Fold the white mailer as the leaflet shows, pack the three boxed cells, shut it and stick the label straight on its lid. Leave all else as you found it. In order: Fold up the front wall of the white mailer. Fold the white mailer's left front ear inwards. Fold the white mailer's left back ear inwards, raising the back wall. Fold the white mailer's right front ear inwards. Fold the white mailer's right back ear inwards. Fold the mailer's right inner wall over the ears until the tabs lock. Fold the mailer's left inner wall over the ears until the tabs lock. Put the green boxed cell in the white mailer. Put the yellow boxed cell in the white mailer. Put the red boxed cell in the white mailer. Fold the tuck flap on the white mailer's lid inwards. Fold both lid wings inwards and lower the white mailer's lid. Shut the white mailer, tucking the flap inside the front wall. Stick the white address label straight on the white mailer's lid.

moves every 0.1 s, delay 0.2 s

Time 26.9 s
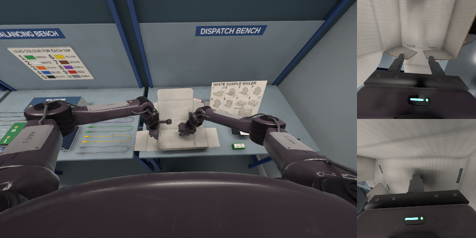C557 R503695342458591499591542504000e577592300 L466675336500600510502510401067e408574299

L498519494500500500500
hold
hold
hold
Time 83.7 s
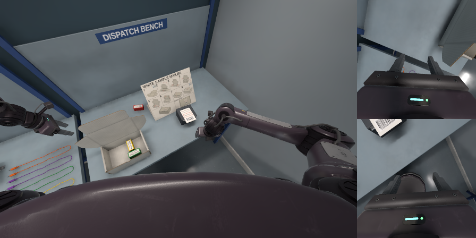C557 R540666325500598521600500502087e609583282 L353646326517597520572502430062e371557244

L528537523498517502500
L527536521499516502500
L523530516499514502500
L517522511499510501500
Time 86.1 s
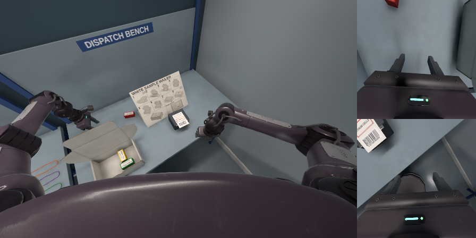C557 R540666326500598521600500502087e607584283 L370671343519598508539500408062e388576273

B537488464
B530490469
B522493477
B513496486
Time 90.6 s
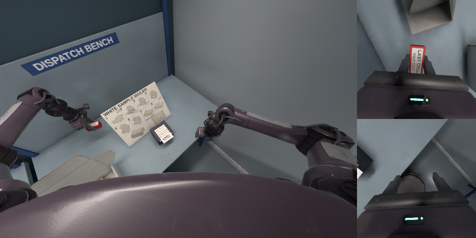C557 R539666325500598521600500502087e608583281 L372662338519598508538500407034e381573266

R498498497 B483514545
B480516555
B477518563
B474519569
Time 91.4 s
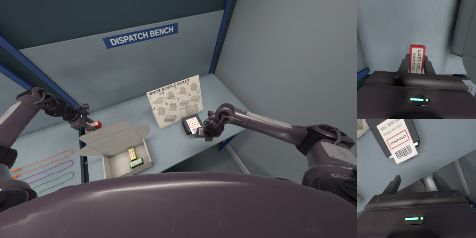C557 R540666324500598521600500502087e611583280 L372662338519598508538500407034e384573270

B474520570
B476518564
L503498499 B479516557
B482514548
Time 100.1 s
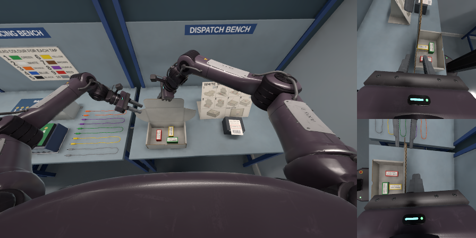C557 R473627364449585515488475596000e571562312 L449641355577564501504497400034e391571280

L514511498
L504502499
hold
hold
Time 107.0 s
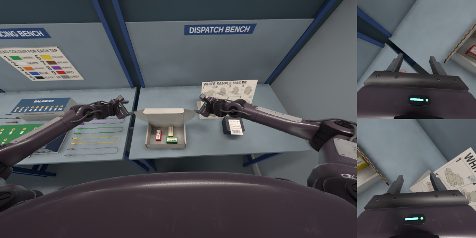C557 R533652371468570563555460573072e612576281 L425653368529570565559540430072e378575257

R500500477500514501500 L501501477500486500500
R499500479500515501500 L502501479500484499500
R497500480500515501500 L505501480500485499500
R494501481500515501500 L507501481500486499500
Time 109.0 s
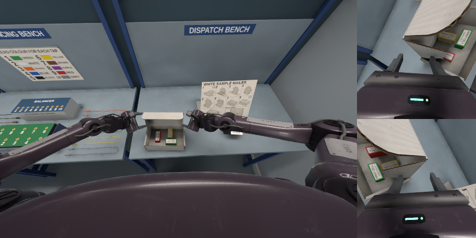C557 R511656350451571551532460586072e610577284 L447656348547570553536540416072e377575253

R493497499500481501500 L508496500500518500500
R495495498500482501484 L507495498500519500484
R496493492500482500500 L507493493500519500500
R496492488500481500500 L506492487500519500500e504494516
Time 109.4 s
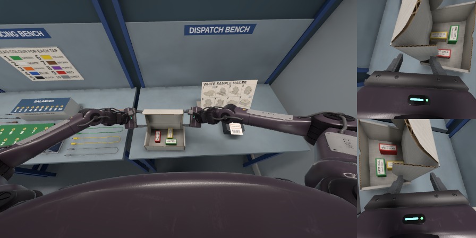C557 R508655350438570535506459591072e609574288 L451656349560570538510540409072e380576259

R496495485500481500500 L504495485500519500500
R497499484500482500500 L504499484500518500500
R499507481500488500500 L505507480500512500500
R500517479500495500500 L504517478500505500500
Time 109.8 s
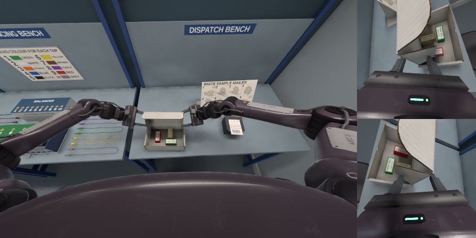C557 R506653346431570516480459589062e607571291 L452653345568570519483540410056e381574265

R501523480e497508499 L502524479
R501524485 L500526484
R500516492 L500517491
hold
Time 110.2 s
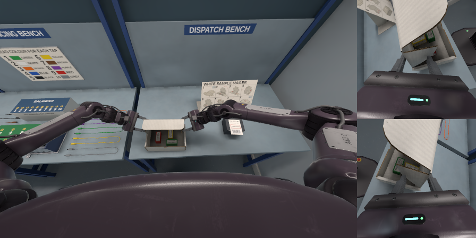C557 R506659338429570508470459586056e607572291 L453659337570570511473541413056e382575265

hold
hold
hold
R502508491 L500509490
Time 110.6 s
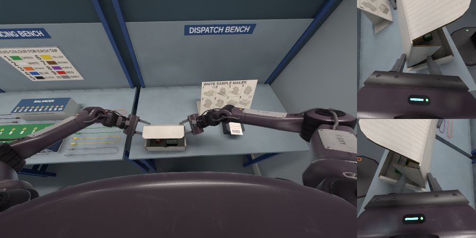C557 R506664336429570508470459586056e606574291 L453663335571570511473541413056e382577265

R502515484 L499517484
R502512487 L500516490
R502502495 L501511502
R508488498 L501508508
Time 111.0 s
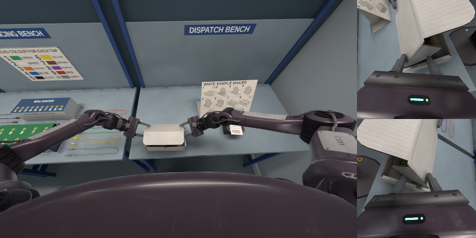C557 R506667333429570508470459586056e606575289 L453667332571570511473541413056e382578263

R514475496500501500514 L502508509
R514465488499503498500 L502506504
R509462479498506496500
R498466472497510494500
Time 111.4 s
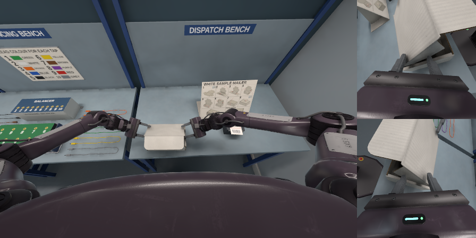C557 R510663332430570509470459586056e610573287 L453670335571570510473540413057e384580266

R486474468497513492500e504491499
R473484469497513491500
R464493473497513491500
R458497483497513492500
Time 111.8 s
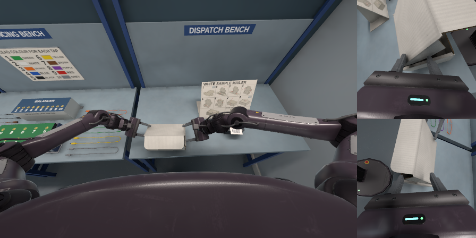C557 R509648321438577516480465591070e616566283 L453670336570570510473540412056e384580268

R458498493497512492500
R466503502497509494500
R477511507498506496500
R491523509499504498500e480508508
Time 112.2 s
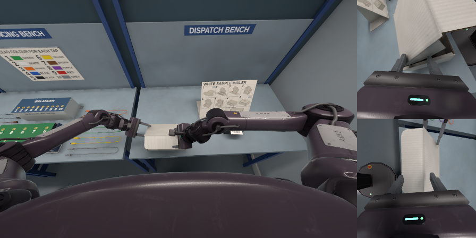C557 R492646313452585523494471595070e600573297 L453670336571570510473540412056e385580268

R499532511
R502529513
R502521515
R502516519
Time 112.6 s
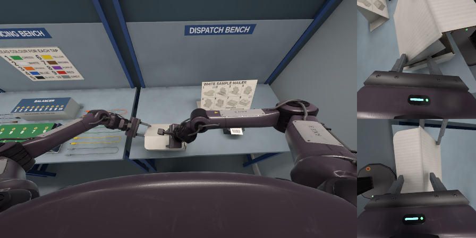C557 R485655316457587524499473596070e590577302 L454670336571570510473540412056e385580267

R501514521
R501512514
R501511504501500500500 L500502502
R502511496 L493493502
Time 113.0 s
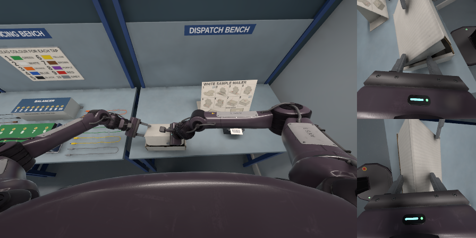C557 R485663324457587524499473596070e588580302 L453670336571570510473539412056e385580268

R502511494 L485483501
R502508494 L480473501
R502504496498500499509 L478471499
R502503492492500500500 L482476498
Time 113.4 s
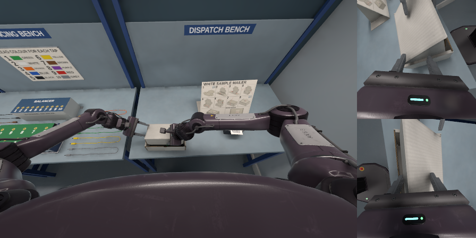C557 R485667324457587525498472596071e587581300 L450667335570570510473540412056e383578265

R502504488486500500500 L487483499
R502506488483499499500e490498506 L494490500
R502507492483500499500e487498507
R501507494485500500500 L501499499
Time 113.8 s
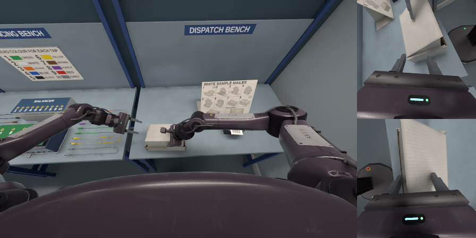C557 R485669321457589516499481598080e587582300 L442657335570570511473540413056e379572261

R501507494487500500500
R501508491491500500500
R501510487495500499500
R502508489
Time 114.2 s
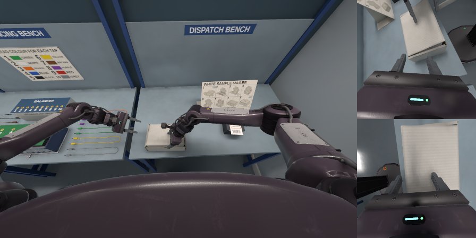C557 R485671320457590497498503600080e583582302 L441656335570570511473540413056e378571261

hold
hold
hold
hold
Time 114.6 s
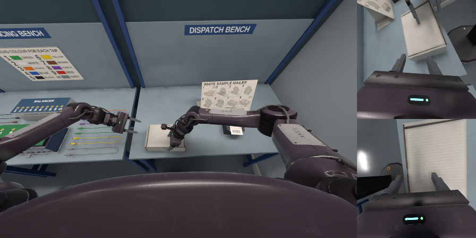C557 R485674317458590494499506600080e582583301 L441656335570570511473540413056e378571261

hold
L502499499
hold
R501501496
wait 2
R508489496500499501460
R517479497502499501460
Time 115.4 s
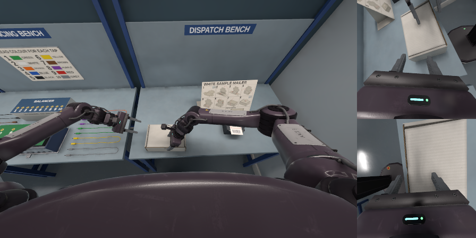C557 R485674317458590494499506600080e582583301 L441656335570570511473540413056e378571261

R532482501506500502460
R545492502509500503500
R552498503510500503500e547486474
R553498503510500503460e544484471
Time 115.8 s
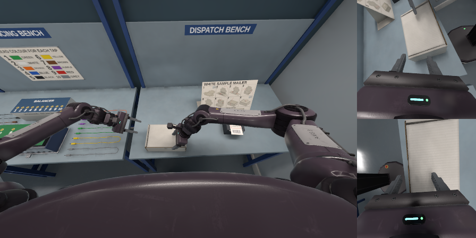C557 R496668317456590499498500600079e592580299 L442656335570570511473540413056e379571261

R551498503510499503471e541484467
R551499502510499503500e537485464
R551498503510500503500e533483463
R551499503510500503500
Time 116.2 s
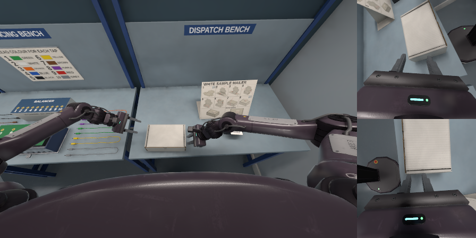C557 R518667319452587513497484599028e611573286 L441657335570570511473540413056e378571261

R551500504511499503500
R552501505511499503500
R552503506510500503500 L501499499
R551504506510500503500
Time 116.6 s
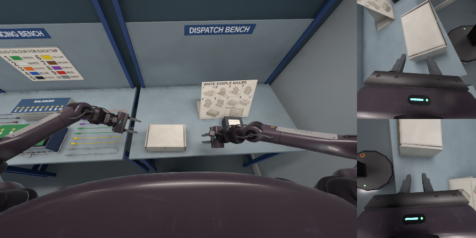C557 R540667321448582526498469595028e624566269 L441656335570570511473540413056e378571261

R550504507511500503500
R550505507511500503500
R550505506510500503500
R551504506510500503500
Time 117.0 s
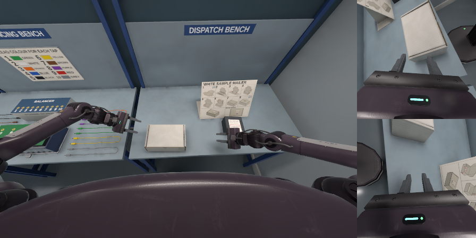C557 R563669325445574538499454589028e629560257 L441656335570570511473540413056e378571261

R551503506511499503500
R550503506511499503500
R549503505510500503500
R547503505509500503500
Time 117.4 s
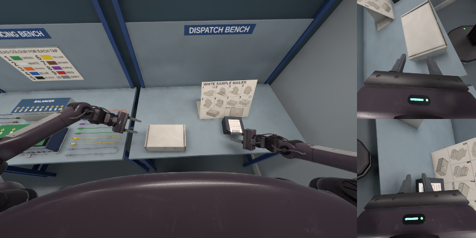C557 R585671328441564548501440580028e630559253 L441656335570570511473540413056e378571261

R539502504508500502500e495515509
R528501503506500501500
R514499502504500501500
hold
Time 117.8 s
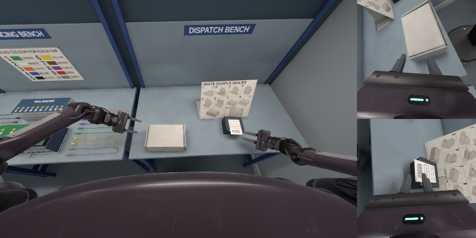C557 R604672330438556555503431572028e628564255 L441656336570570511473540413056e378571261

hold
hold
hold
hold
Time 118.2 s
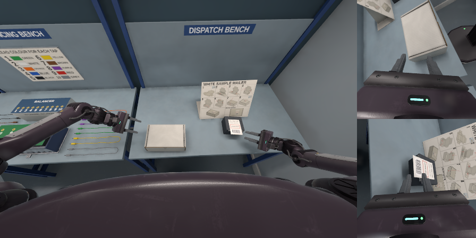C557 R607672331438554557503429571028e628566256 L441656335570570511473540413056e378571261

R493506507
R486511514
R484511515
R488506512
R493495506
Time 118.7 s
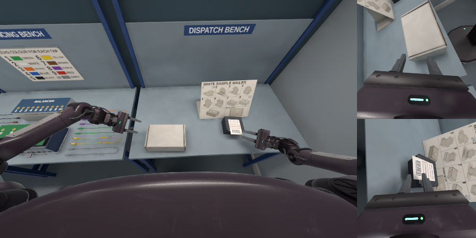C557 R603675334437554557503429571028e626569258 L441656336570570511473540413056e378572262

R498486502
R499488500
R499495499
hold
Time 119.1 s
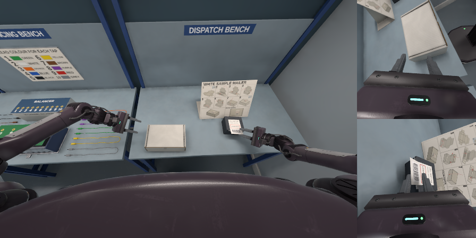C557 R600674338438554557503429571028e626569259 L441656335570570511473540413056e378571261

R500499500500500500472
hold
hold
hold
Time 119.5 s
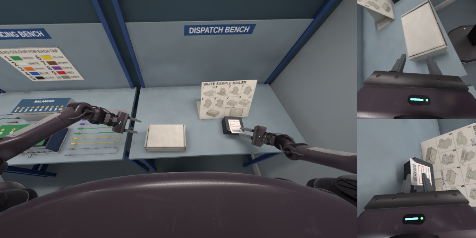C557 R600673338438554557503429571028e627568259 L441657335570570511473540413056e378571261

hold
hold
R499498498
R499489498
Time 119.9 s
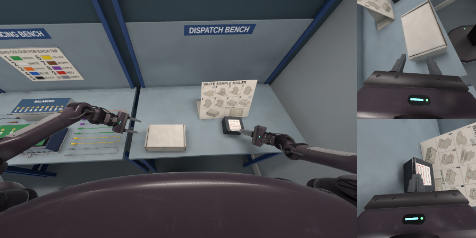C557 R600673338438554557503429571000e627568259 L441656335570570511473540413056e378571261

R499479498
R499469497500500500500
R500463498
R500466499
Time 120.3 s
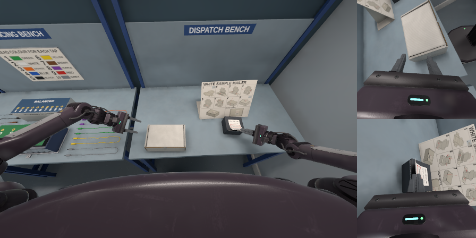C557 R600669337438554557503430571000e628564256 L441657335570570511473540413056e378571261

R499473500
R499484500
hold
hold
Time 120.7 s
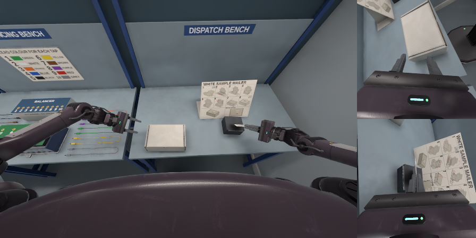C557 R600655338438554557503429571000e631554250 L441656336570570511473540413056e378571262

hold
R484495498 L502500499497496500460
R467491498 L504501500493492500460
R455487498 L506501500491489500460
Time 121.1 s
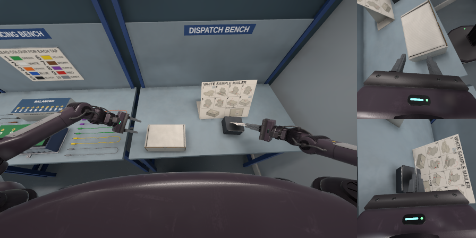C557 R600653338438554557503429571000e631554249 L441656335570570511473540413056e378571261

R449487498500499500500 L506501501490487500500
R447488499 L507501502489486499500
R447489499500499500500 L508502502489487499500
R447491499 L508501502489487500500
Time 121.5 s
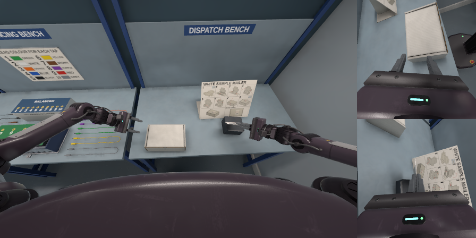C557 R582649337438554557503429571000e632552247 L444657336568572513488529405056e378573261

R447494499500499500500 L508501501489486500460
R446496500 L508501501489486500469
R446497500500499500500e494514525 L508501501489487500500
R446498500 L507502501489487500500
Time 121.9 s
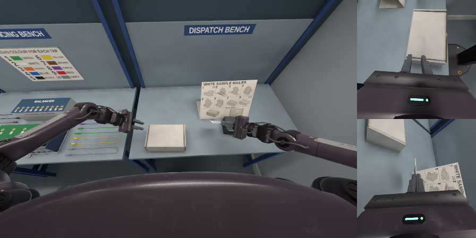C557 R559645337437554556502429571000e631555251 L447658337566574514509511401017e380575262

R447498501501499500500 L507502501489487500500
R446501498 L508501501489487500500
R446502497500499500500 L508501501489486500500
R447503495 L508501501489486500500e505503508
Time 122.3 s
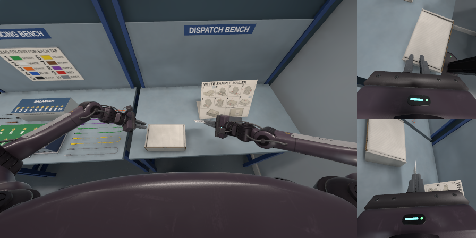C557 R535645338436554555501429571000e628562262 L451659338563576515529495404016e381577263

R447505494 L508501501489487500500
R447506494500499500500e472525531 L508501501489487500500
R449507493e469524529 L508501501489486500500
R454507493e470523524 L508501501489486500500
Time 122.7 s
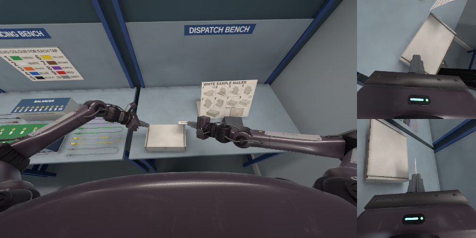C557 R511647336436554554500429571000e619573274 L454660339560579514548479415000e383579265

R461509491 L508501500489487500500
R478520483 L508501500489487500500
R494531476 L509501501489487500500
R501532475 L510501501489487500500
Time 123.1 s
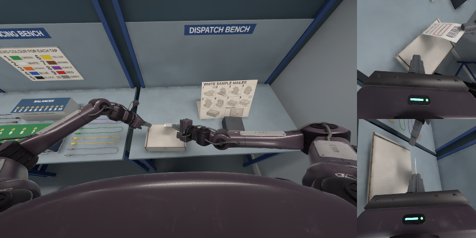C557 R491650333435554554500430571000e607583284 L458660340558581513564465432000e386581267

R503527480 L510500500489486500500
R502522486 L509501501489486500500
R501518491e493507500 L508502501488487500500
R500513494 L508501502489487500500
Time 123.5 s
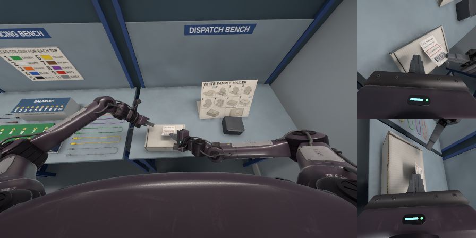C557 R489663324435554554500429571000e602591282 L461661341556583510576455453000e389584270

R500508497 L508501501489487500500
L508501500489487500500
L508500500490487500500
L507500500492489500500
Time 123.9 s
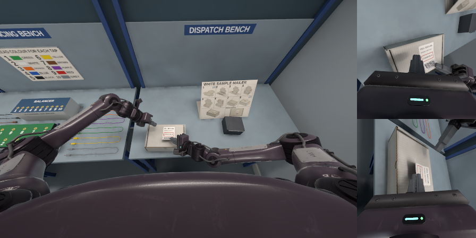C557 R489670322435554554500429571000e600594281 L465662342554584507583448478000e393586274

L506501499494492500500
L503500499496496500500
hold
hold
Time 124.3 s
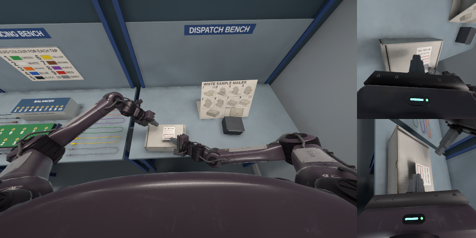C557 R489670322435554554500429571000e600594281 L468663342553585505585447499000e396588276

hold
hold
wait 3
L515505497
L530511495
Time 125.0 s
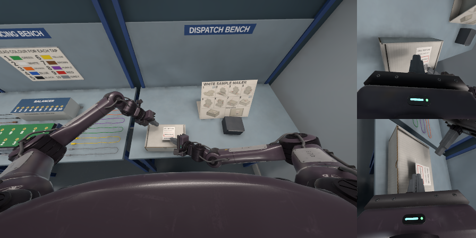C557 R489670322435554554500429571000e600594281 L468663342553585504585447501000e396588276

L539515494
L539517495
L526521496
L511521497
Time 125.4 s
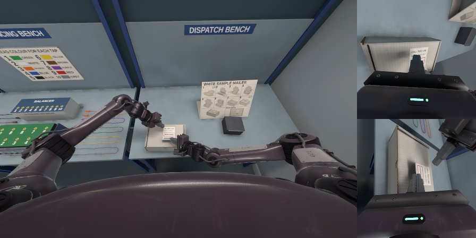C557 R489670322435554554500429571000e600594281 L479667341553585504585447501000e402592278

L503513498
L500504498
R500500499 L500498496
L500492492
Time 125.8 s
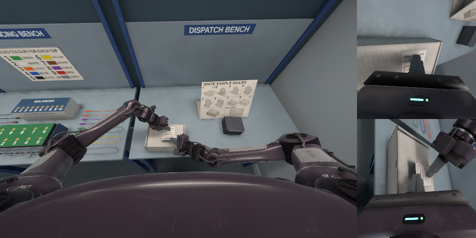C557 R489670322435554554500429571000e600594281 L486674341553585504585447501000e407596280

L501492482e489497493
R500499499500500500514 L500497473
L499507477
L499512489
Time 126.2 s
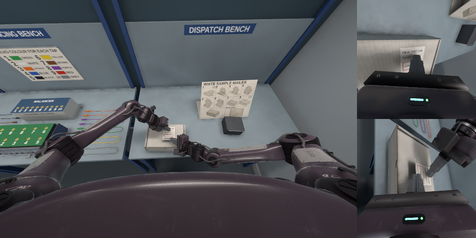C557 R489670321435554554500430571000e600594280 L486672337553585504585447501000e404595277

R500499499 L500509497
R500497499
R504496495
R508492491
